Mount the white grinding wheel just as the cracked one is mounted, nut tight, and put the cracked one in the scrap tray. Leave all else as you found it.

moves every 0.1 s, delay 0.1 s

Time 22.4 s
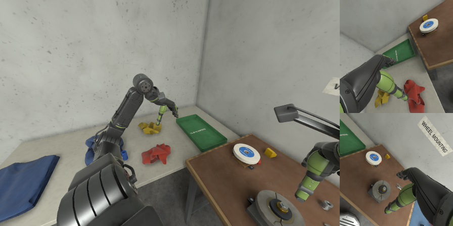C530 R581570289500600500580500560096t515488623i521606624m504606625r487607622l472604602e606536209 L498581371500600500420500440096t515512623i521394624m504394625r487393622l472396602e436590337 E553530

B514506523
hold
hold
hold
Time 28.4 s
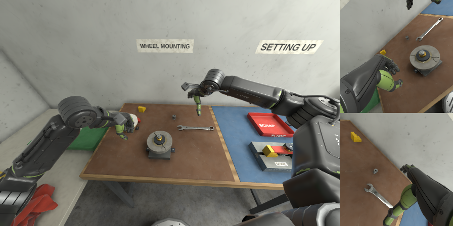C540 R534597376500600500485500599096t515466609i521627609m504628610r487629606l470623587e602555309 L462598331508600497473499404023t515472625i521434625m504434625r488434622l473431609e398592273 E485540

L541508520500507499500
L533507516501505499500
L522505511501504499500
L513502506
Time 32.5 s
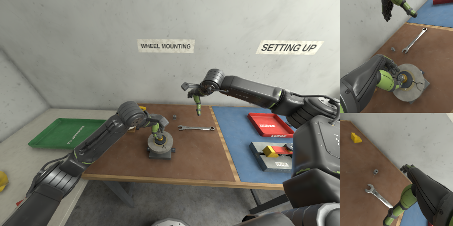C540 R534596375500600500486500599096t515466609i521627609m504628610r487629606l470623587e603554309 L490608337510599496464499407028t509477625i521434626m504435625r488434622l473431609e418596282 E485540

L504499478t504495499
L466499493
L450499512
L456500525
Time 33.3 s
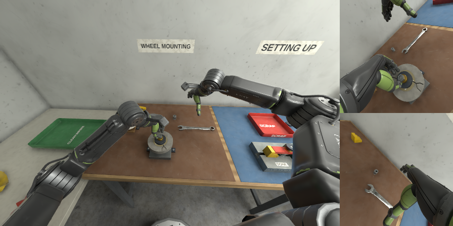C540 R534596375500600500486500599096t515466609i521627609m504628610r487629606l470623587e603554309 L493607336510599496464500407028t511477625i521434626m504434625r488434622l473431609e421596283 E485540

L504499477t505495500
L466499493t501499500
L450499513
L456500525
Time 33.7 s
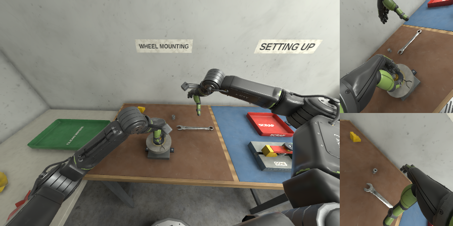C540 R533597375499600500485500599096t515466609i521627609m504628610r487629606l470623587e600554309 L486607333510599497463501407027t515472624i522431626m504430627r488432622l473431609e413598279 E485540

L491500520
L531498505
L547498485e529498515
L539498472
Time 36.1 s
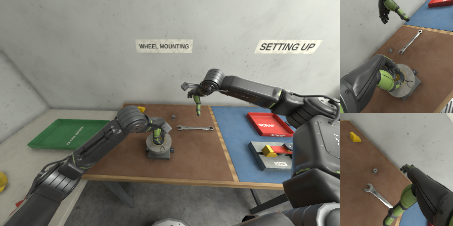C540 R533597375500600500485500599096t515466609i521627609m504628610r487629606l470623587e601554309 L488606332510599497464501407027t515473625i521434626m504428627r487432622l473431609e416597281 E485540

L476500516500500502500t500517500i499485499m500485499r500485500l500483500
R501499498500501500500 L500497503501500503500t500524500i500477499m500477500r500478500l499479500
L513497496502500504500i500482500m500483500l500485499
L514497495502500504500m500491500r500489499
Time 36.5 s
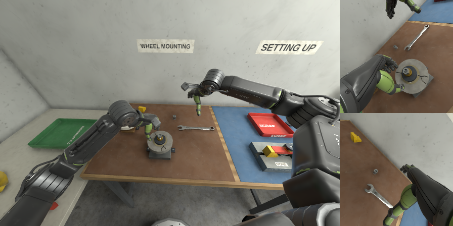C540 R534597375500600500486500599096t515466609i521627609m504628610r487629606l470623587e602554309 L482606337506600498464500407067t515493625i521411625m504412626r487413622l472411609e413595281 E485540

L512498495501500503500l501498499
L510498495501500503500r500498500
L510499495502500503500l500499500
L509498495502500503500
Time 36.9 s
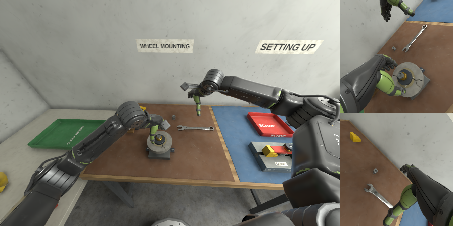C540 R534597375500600500486500599096t515466609i521627609m504628610r487629606l470623587e601555309 L487606336502600499464500407073t515497625i521409626m504410626r487409621l473409608e416594283 E485540

L505498496
L502498498l500499500
hold
L499499499
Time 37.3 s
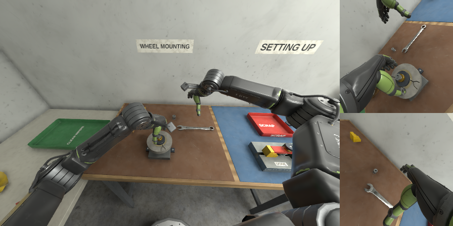C540 R534597375500600500486500599096t515466609i521627609m504628610r487629606l470623587e601554309 L489606335500600500464500407073t515497625i521409626m504410626r487409622l473409608e418593284 E485540

hold
hold
L499508499
L499517499
L499519499
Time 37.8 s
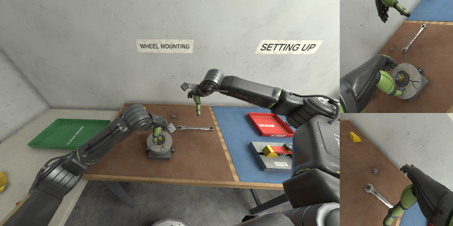C540 R534597375500600500486500599096t515466609i521627609m504628610r487629606l470623587e601554309 L489608335500600500464500407073t515497625i521409626m504410626r487409622l473409608e418594284 E485540

L499515498
L499508498
hold
hold
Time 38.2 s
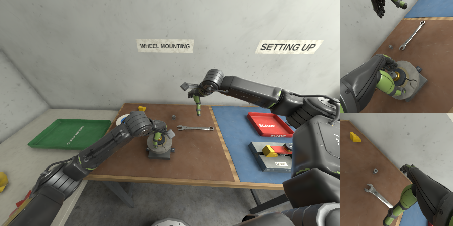C540 R534597375500600500486500599096t515466609i521627609m504628610r487629606l470623587e602555309 L489614335500600500464500407073t515497625i521409626m504410626r487409622l473409608e417598281 E485540

Lt500495500i500504500m500506500r500506500l500506501
Lt500489500i500510500m500512500r500512500l500512501
Lt500489500r500512500
Lt500490500i500510500m500512500r500512500
Lt500490500i500510500m500506500r500505500l499505499
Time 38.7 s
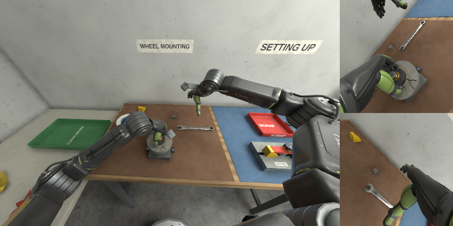C540 R534597375500600500486500599096t515466609i521627609m504628610r487629606l470623587e601554309 L489614335500600500464500407055t515489625i521417626m504419626r487419622l473420610e417598281 E485540

Lt500498499i500500499m500502499l500501500
Lt501489498i500502499m500504498
Lt501481497i499507499m500506498l500499500
Lt501479497i499509499
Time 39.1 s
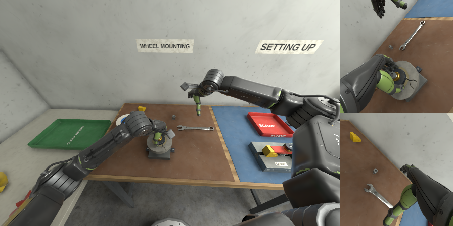C540 R534597375500600500486500599096t515466609i521627609m504628610r487629606l470623587e601554309 L489614335500600500464500407050t515486624i521421625m504421626r487424622l473422610e417598281 E485540

Lt501478496i499513498m500511498r500504500l500504500
Lt501478496i500514498m500512498
Lr500504500l500504500
Li500513498m501512498
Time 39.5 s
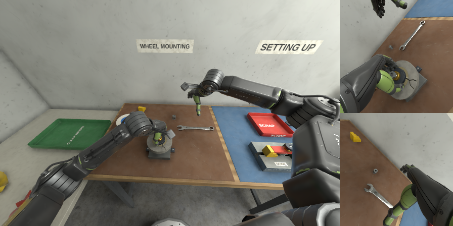C540 R534597375500600500486500599096t515466609i521627609m504628610r487629606l470623587e601554309 L489614335500600500464500407048t516484624i521422625m503421625r487427622l473425610e417598281 E485540

L499498499
L499495499
L499491499
L500491499500500500500
L500494498
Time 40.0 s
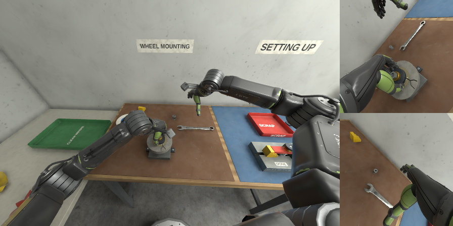C540 R534597375500600500486500599096t515466609i521627609m504628610r487629606l470623587e601554309 L489612335500600500464500407048t516484625i521422625m504421626r487429622l473427610e418597282 E485540

L499496498t500477495i499512498
L499496499
hold
L500496499
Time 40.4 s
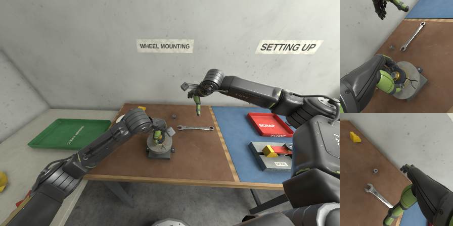C540 R534597375500600500486500599096t515466609i521627609m504628610r487629606l470623587e601554309 L489611335500600500464500407048t516484624i521422625m504421626r487429622l473427610e418596282 E485540

L500490499
L499482499e500488507
L499474499e496476511
L497470498e494473511
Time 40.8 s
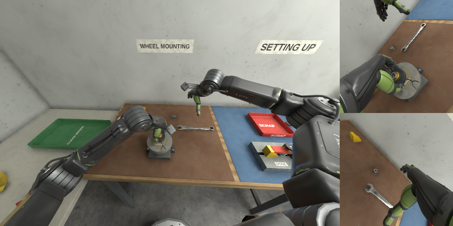C540 R534597375500600500486500599096t515466609i521627609m504628610r487629606l470623587e602554309 L489608335500600500464500407048t516484624i521422625m504421626r487429622l473427610e418594283 E485540

L485472496e487479504
L470478494
L456488493t499477495
R497498497 L448498491
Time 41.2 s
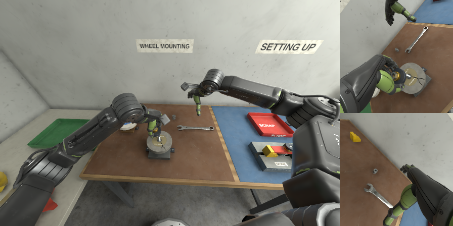C540 R534597375500600500486500599096t515466609i521627609m504628610r487629606l470623587e601554309 L482597334500600500464500407048t516484624i521422625m504421626r487429622l473427610e411585285 E485540

R491498491 L445503491
R484499484500499500500 L445503491
R474499475 L446503491
R466500468 L446504491500501500500
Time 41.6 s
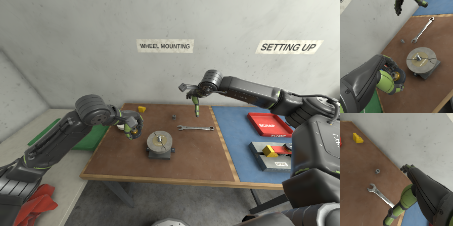C540 R531597372500600500486500599096t515466609i521627609m504628610r487629606l470623587e601554309 L460598331500600500464500407048t515484624i521422625m504421626r487428622l473427610e395587272 E485540

R461500464500499500500 L446504491e473505462
R460500463 L446505491
R460500463500499499500 L450514492
R461500463e467494517 L456525493
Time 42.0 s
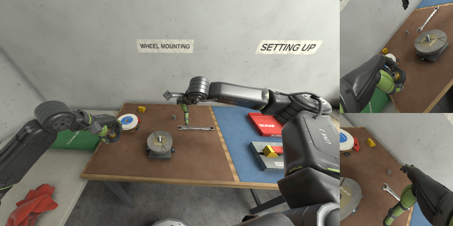C540 R513597356500600500485500599096t515466609i521627609m504628610r487629606l470623587e590554317 L434601327500600501463500407048t515484624i521422625m504421626r487428622l473427610e381588251 E485540

R462503464500499500500e465496516 L470537494r500503499
R463507466e463500515 L485545496
R468510470500499501500e465503512 L495545498
R475512475 L500540499
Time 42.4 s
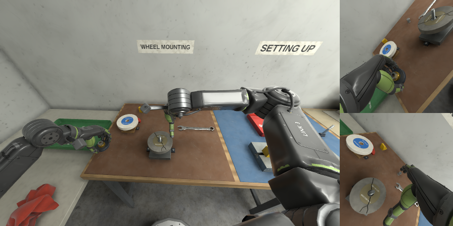C540 R496600342500600500483500599096t515466609i521627609m504628610r487629606l470623587e576553323 L423619326500600500463500407048t515484624i521422625m504421626r487429621l473427610e379594240 E485540

R482510482500499500500 L501527499
R489507488 L502517499
R496503494 L502507499
R500500497 L502501499
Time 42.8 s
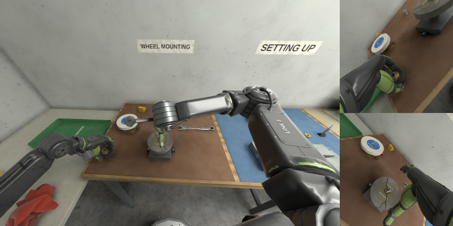C540 R488604335500600500482500598096t515466609i521627609m504628610r487629606l470623587e568555325 L423630326500600500463500407048t515484624i521422625m504421626r487429621l473427610e380597237 E485540

hold
L501497500500501500500
hold
hold
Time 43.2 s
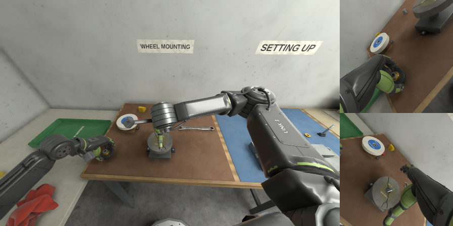C540 R488604334500600500482500598096t515466609i521627609m504628610r487629606l470623587e568555325 L423630326500600500462500407048t515484624i521422625m504421626r487429621l473427610e380597237 E485540

hold
hold
R502499500 L502498499
R503500500 L503497499
hold
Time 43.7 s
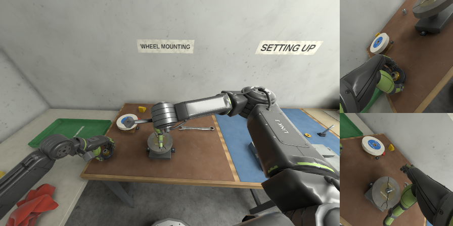C540 R489604335500600500482500598096t515466609i521627609m504628610r487629606l470623587e569555325 L424630326500600500462500408048t515484624i521422625m504421626r487429621l473427610e380597238 E485540

hold
hold
R500505500
R500513501
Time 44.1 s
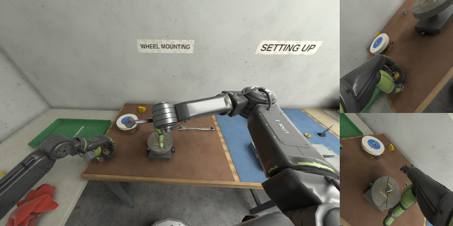C540 R489605335500600500482500598096t515466609i521627609m504628610r487629606l470623587e569555325 L424630326500600500462500408048t515484624i521422625m504421626r487429621l473427610e380597238 E485540

R500522502
R500528502
R500528500
R500524499
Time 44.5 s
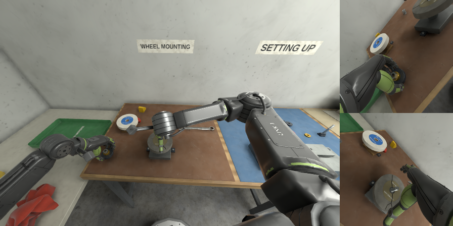C540 R488616336500600500482500598096t515466609i521627609m504628610r487629606l470623587e568561325 L424630326500600500462500408048t515484624i521422625m504421626r487429621l473427610e380597238 E485540

R501517499
R501511499 Lt501477495m501512496
R502505500
hold
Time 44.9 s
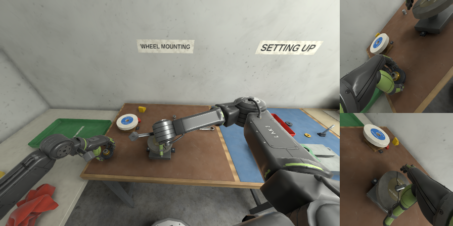C540 R488622336500600500482500598096t515466609i521627609m504628610r487629606l470623587e568564325 L424630326500600500462500408048t515485624i521423625m504422626r487430621l473427610e380597238 E485540

R501499499
Rt500503503i500496504m500494505r500494505l502494506
Rt500510508i500490508m500488509r500488509l502489511
Rt500512509i500489509m500487510r500488509l501489510
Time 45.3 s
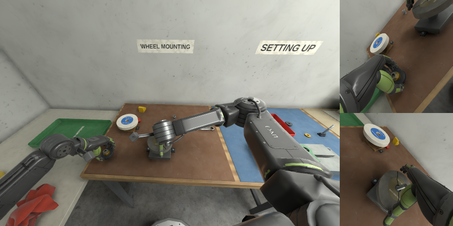C540 R488622336500600500482500598096t515469611i521623612m504623615r487623611l472616593e568565325 L424630326500600500462500408048t515485624i521423625m504422625r487430621l473427610e380597238 E485540

Ri500488508m500487508r500488508l500488509
Rt500501502i500489508m500487507r500488507l500491507
Rt500498498i500497501m500499500r500496503l500499500
Rt500510504i500493502m500498499
